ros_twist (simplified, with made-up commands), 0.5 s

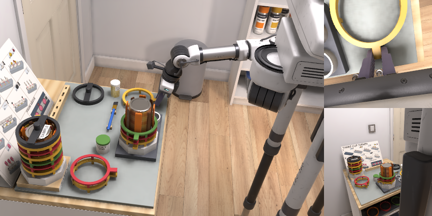R 559 -306 34, 29 0 -96, -1 -100 0, 15. Base. Camera 512 894 1005, 2 -77 -64, -99 -9 8

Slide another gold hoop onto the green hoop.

twist: {linear: {x: 0.002, y: 0.006, z: 0.185}, angular: {x: 0.00, y: 0.00, z: -0.04}}
gripper: {position: 0.000}
cmd_vel: {linear: {x: 0.000, y: 0.000}, angular: {z: 0.000}}
